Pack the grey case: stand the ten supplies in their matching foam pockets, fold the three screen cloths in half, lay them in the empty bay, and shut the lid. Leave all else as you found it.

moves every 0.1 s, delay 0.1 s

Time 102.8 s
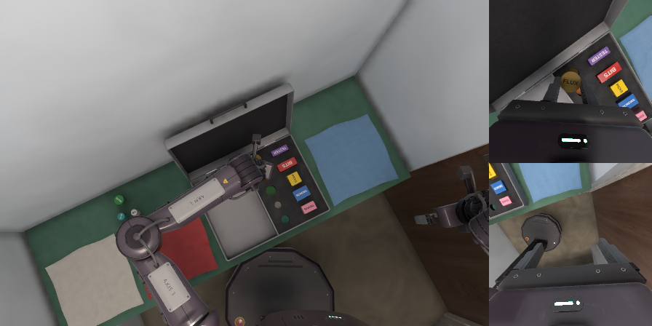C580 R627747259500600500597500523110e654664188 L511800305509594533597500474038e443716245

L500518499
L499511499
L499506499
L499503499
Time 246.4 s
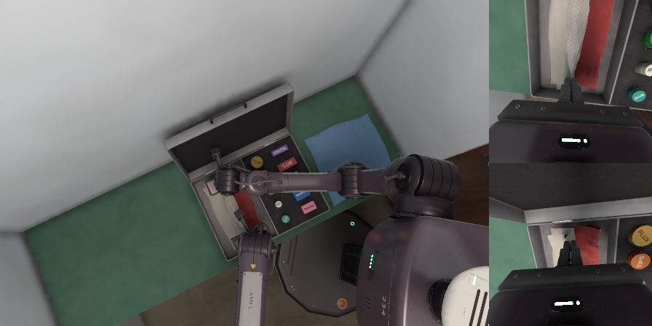C580 R482811290484598512590509543002e581768283 L503811247484598512590509543002e503706175

R508506502 L508506503500500501500
R505504501500500501500 L506504502
R504503501 L504503501
R503501500 L503501500
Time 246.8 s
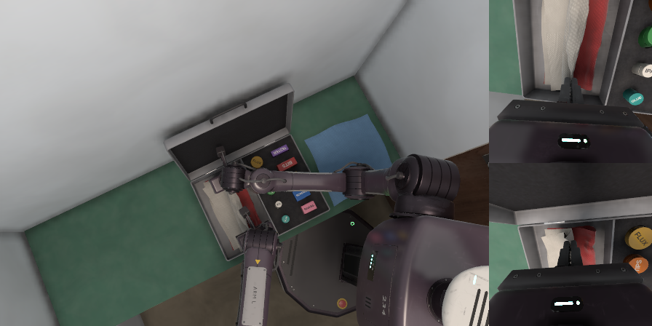C580 R485814291483598511590510543002e584769282 L505813249483598511590510543002e503708177

L502500499
hold
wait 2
R503500500 L502501500
R505502501 L504502501499500501500
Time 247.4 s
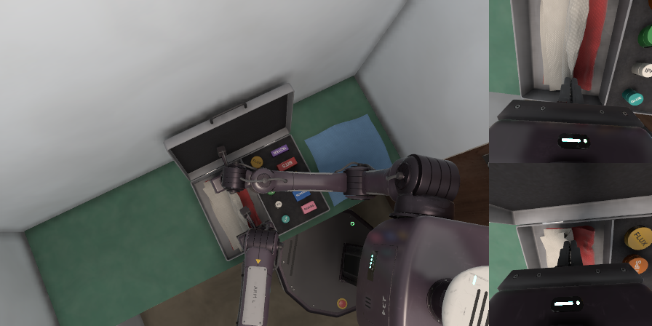C580 R485814292483598511590510543002e585769282 L506814249483598511590510543002e504709178

R506504502500500501500 L506504501
R507506502 L507505502
R508506502500500501500 L508506502500500501500
R508506503 L508507502
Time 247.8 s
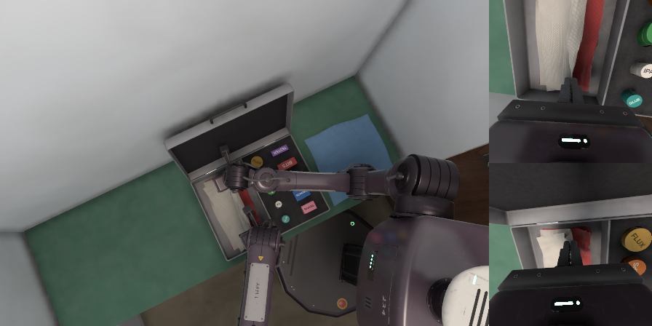C580 R488816293483598511590511543002e588769282 L508816250483598511590511543002e504711180

R508506503499500501500 L508507502500500501500
R507505502 L507506502499500502500
R507505502500500501500 L507505502
R506505502 L506504502e502501507
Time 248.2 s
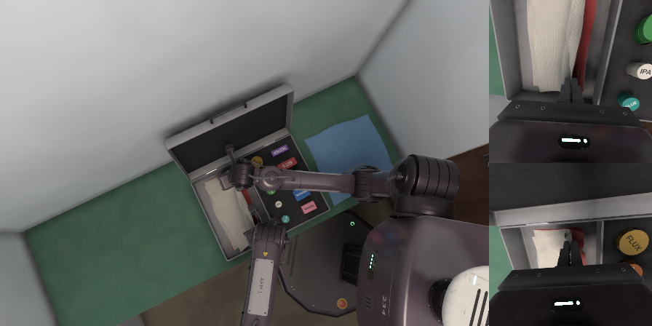C580 R491819294482598510589512543002e591770280 L511819251481598510589513543002e506713183

R505503501500501501500 L505503501
R503502501 L503502500
R502501500
L501500499
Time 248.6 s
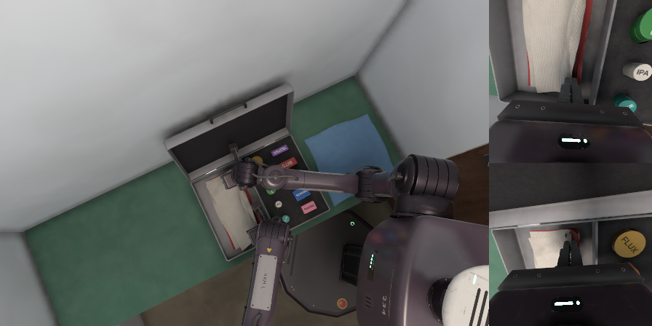C580 R493821295481598510590513542002e594770280 L513821252480598510589514543002e507714185

hold
hold
R501499499500500500517 L501499499500500501517
hold
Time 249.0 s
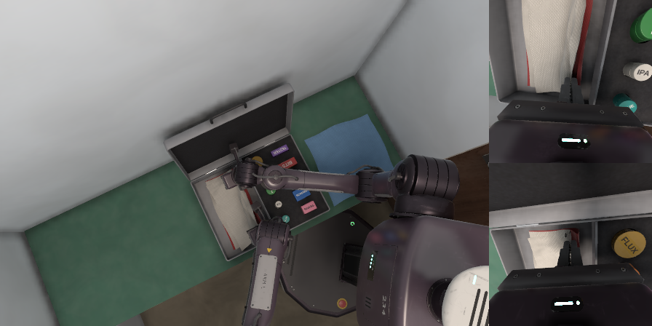C580 R493821295481598510590513542002e594770280 L513821252480598510589514543002e507714185

hold
R500499499
hold
hold
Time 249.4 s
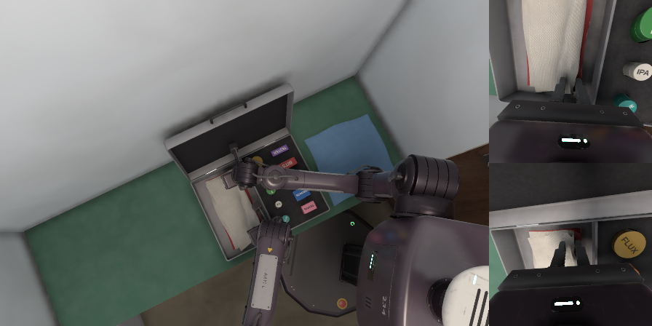C580 R493821295481598510590513542019e594770280 L513821252480597510589514543019e507714185

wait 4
R501498499
R502496499 L502497499
R502494500 L502494500
R503492501 L503491500
R504489501 L504489500
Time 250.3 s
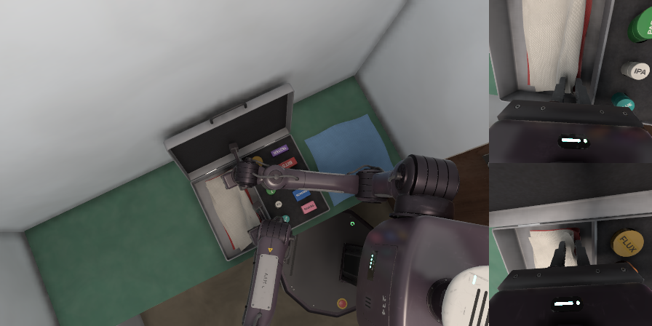C580 R493820295481598510590513542019e594770280 L513820252480597510589514543019e507714185

R505485501 L504485501
R505482501 L504482501
R504477500 L504478501
R504473500 L504474500e497486499
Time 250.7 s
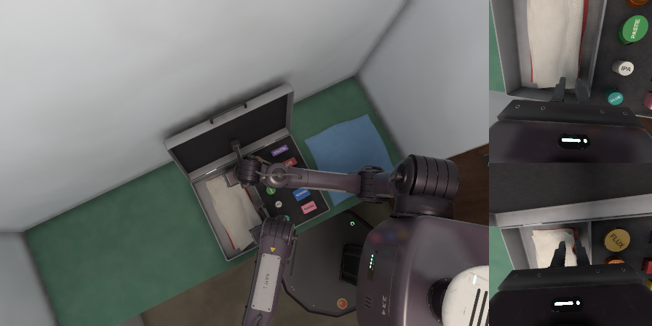C580 R494814296480598510590514542019e595770280 L515814253480597510589514543019e506711185

R503469500 L503470500e496482498
R501468499 L501467499e496480497
R500469499 L500468499
R500472499 L500473499
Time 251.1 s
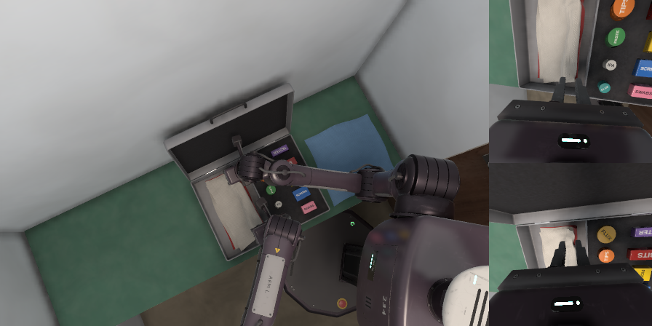C580 R495801296481598510590513542019e594770280 L516801253480597510589514543019e504704184

R501483499 L501484499
hold
hold
hold
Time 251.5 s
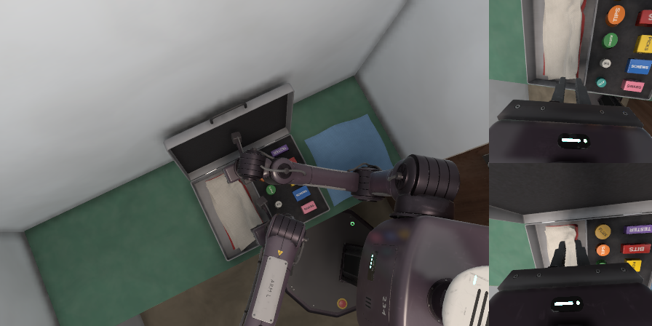C580 R495794296481598510590513542019e591770281 L515793253480597510589514543019e504700183

hold
hold
L501499498
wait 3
B500500499
B500502495
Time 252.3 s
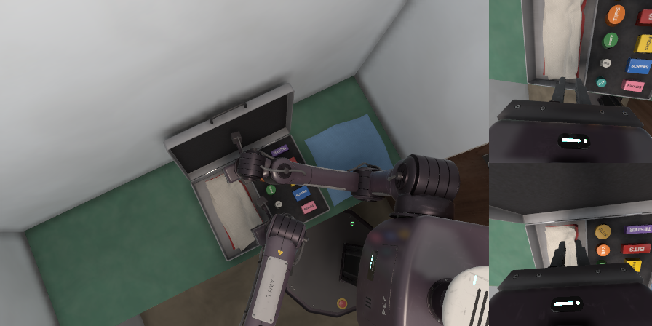C580 R495794296481598510590513542019e591770281 L515793253480597510589514543019e504700183

B500504489
B500505483
B499507477
L501500499 B499509471
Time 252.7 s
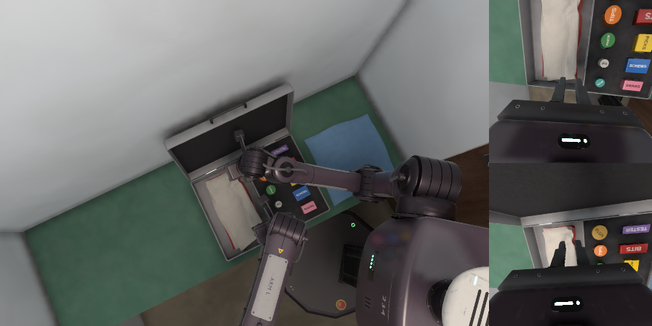C580 R498794298481598511591513540019e593770280 L516793254480597510590514540019e503700185

B499511466
B500512461
B500513456
B499515452
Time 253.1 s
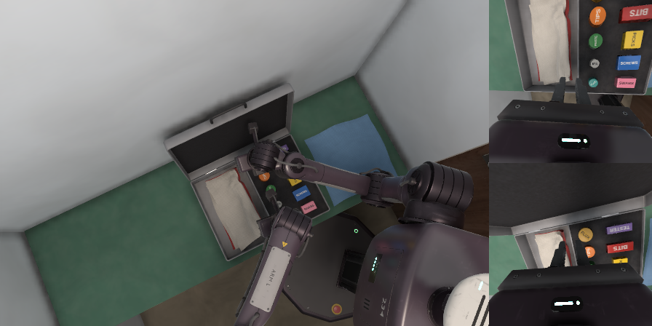C580 R506794304482598513594513530019e599770276 L520793259481597512594514531019e499700191

B499517447
B499518442
B500519438
B500520434
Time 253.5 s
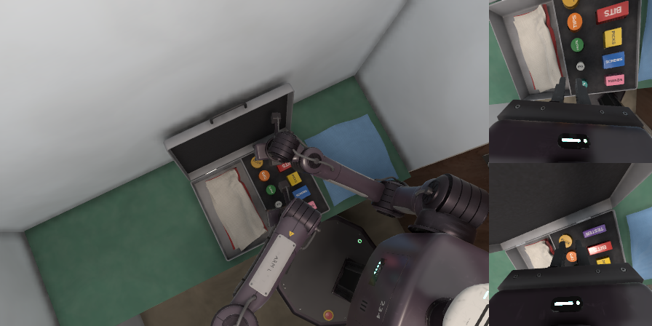C580 R521794312484598515598513514019e608770269 L527794265483597515598514515019e496700201

R500499499 B500521431
B499522428
B499523425
B499524423
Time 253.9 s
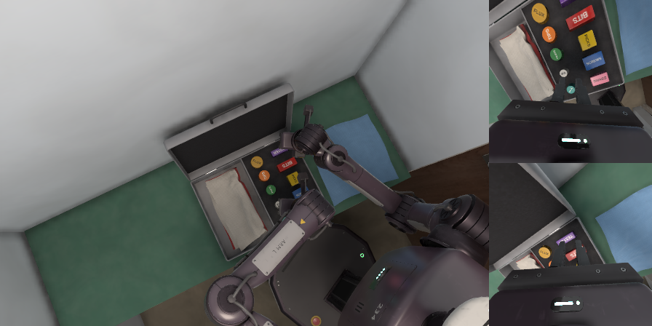C580 R541794318488598518599513493019e617770258 L537794271487597518599514494019e493700215

B500525420
B500525418
B500525418
B500526417
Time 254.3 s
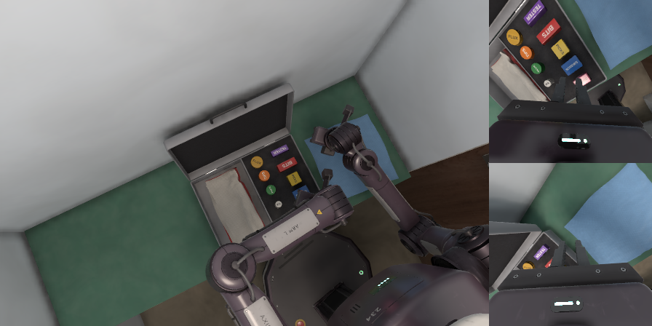C580 R566793319493598521594513469019e625770242 L551793274492597521594514470019e494700231

B500526416
B499526416
B499526417
B500526418
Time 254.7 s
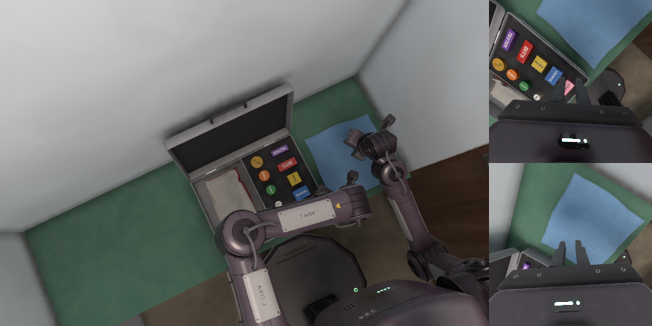C580 R591794315498598522583513446019e629770225 L565794275498597522583514447019e499700248

B500525419
B500525419
B500524422
B500523424
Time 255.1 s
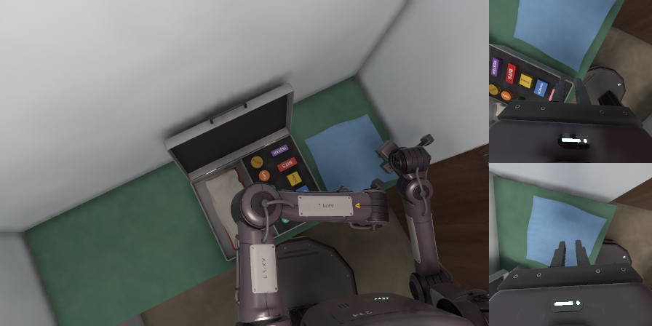C580 R614794303504598521567513427019e628770207 L579794272503597522567514427019e508700262

B499522427
B499522429
B499521433
B500520437
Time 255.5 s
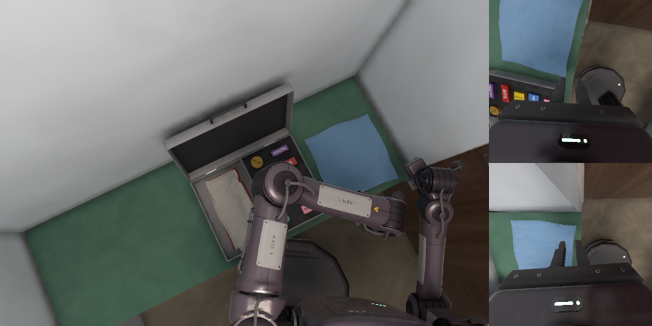C580 R632794289509598520548513414019e623770192 L590794266508597521549514414019e520700273

B500518441
B499517445
B499515450
B499514454
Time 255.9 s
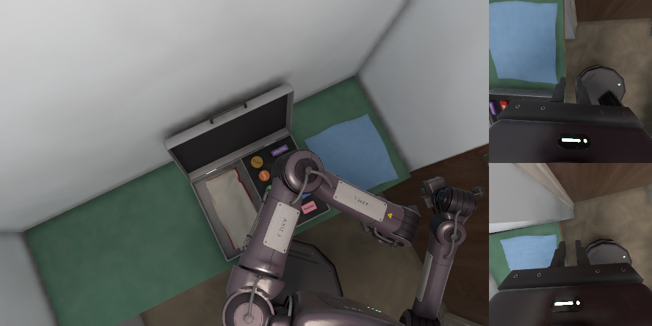C580 R643794275512598518532513406019e617770181 L598794260512597519532514406019e530700279

B500513459
B500511465
B499509470
B499507475
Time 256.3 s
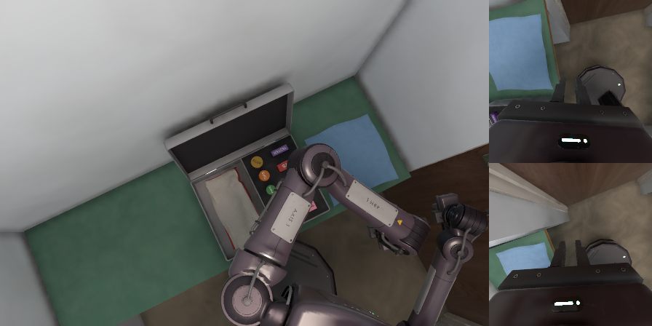C580 R650793263515598516519513403019e612770174 L603793254514597517520514403019e538700283

B500506481
B500504487
B500502493
hold
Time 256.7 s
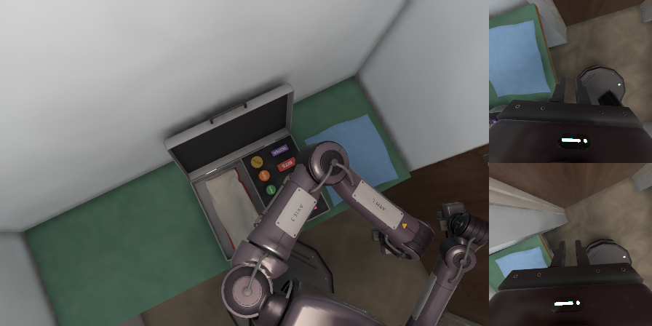C580 R652794257516598515513513402019e609770171 L605793251515597516514514402019e542700284

hold
R497500500499497500503 L496500505499497500503
R494501500499493499508 L493501512498493499508
R491502501498490499500 L491502519498490498500
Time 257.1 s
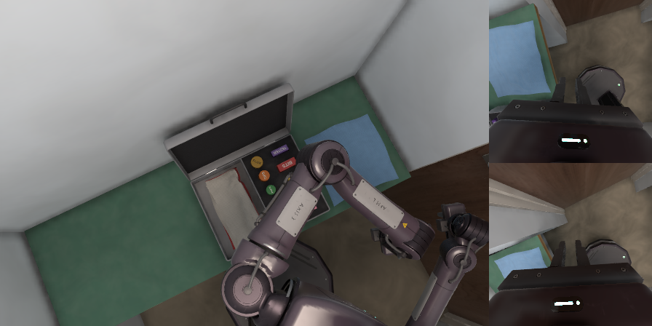C580 R652794257515598515515513402019e608770171 L605794252515598516515514402019e541700284

R489503502497487498513 L489503523497488498513
R489503502497486498500 L488503525497487499500
R489503501497486499505 L488503525497486499505
R489503502497486499500 L489503524497486498500
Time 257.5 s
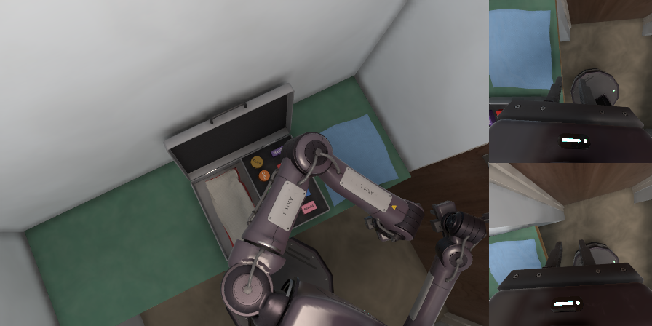C580 R648795258515598514533509406032e608770170 L601795262514598515533509406032e533701289

R490504502497486499505 L489503525497486498505
R489503502497487498500 L489504525497487499500
R488503503497487498504 L489504525497487499504e484500505
R489504504497486499500 L490504525497486498500
